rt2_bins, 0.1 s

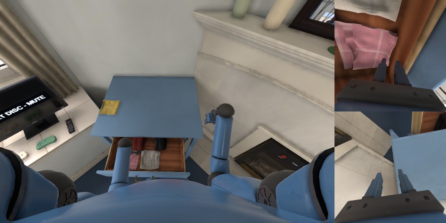R 489 -276 287, 27 0 -96, 0 100 0, 44. L 268 294 73, -34 20 -92, -94 0 34, 24. Base. Head 0 56. Camera 101 0 987, 56 0 -83, 0 -100 0

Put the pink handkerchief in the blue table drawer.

0 128 128 128 128 128 128 136 131 128 137 127 120 128 185 128 128 128 128 128
